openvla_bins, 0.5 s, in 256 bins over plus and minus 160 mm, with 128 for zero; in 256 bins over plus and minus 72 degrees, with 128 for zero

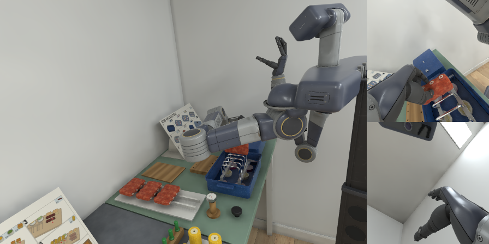R 404 -351 1035, -63 -76 16, 57 -60 -57, 96, tips 15 -12 123, 21 106 124, 4 106 125, -13 107 122, -28 104 102. L 271 96 1124, 26 88 39, -49 47 -74, 7, tips 16 -36 124, 14 -70 125, 7 -45 63, -10 -43 56, -22 -41 51. Base. Camera 694, -13 -94 -33

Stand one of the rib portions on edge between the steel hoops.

128 128 128 128 128 128 255 128 128 128 128 128 128 128 128 128 128 128 128 128 128 128 133 154 140 128 128 128 0 128 128 128 128 128 128 128 128 128 128 128 128 128 128 128 128 128 128
